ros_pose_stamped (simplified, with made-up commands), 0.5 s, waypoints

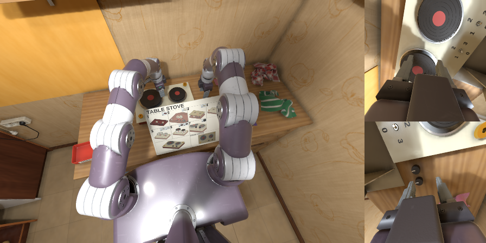R 545 -288 114, 1 2 -100, 100 0 1, 55. L 606 -22 145, 15 -6 -99, -98 -16 -13, 60. Base. Camera 7 -17 824, 46 -11 -88, -23 -97 0
right_pose: {position: {x: 0.5454, y: -0.2878, z: 0.1143}, orientation: {x: -0.709, y: -0.705, z: -0.010, w: 0.001}}
right_gripper: {position: 0.0554}
left_pose: {position: {x: 0.6057, y: -0.0219, z: 0.1452}, orientation: {x: -0.757, y: 0.649, z: -0.077, w: 0.023}}
left_gripper: {position: 0.0600}
base: {forward: 0.0000, left: 0.0000, turn_left: 0.000}

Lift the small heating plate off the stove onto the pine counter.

right_pose: {position: {x: 0.6057, y: -0.2088, z: 0.1292}, orientation: {x: -0.709, y: -0.705, z: -0.030, w: 0.004}}
right_gripper: {position: 0.0600}
left_pose: {position: {x: 0.6199, y: -0.0598, z: 0.1323}, orientation: {x: -0.705, y: 0.702, z: -0.097, w: 0.037}}
base: {forward: 0.0001, left: -0.0002, turn_left: 0.000}
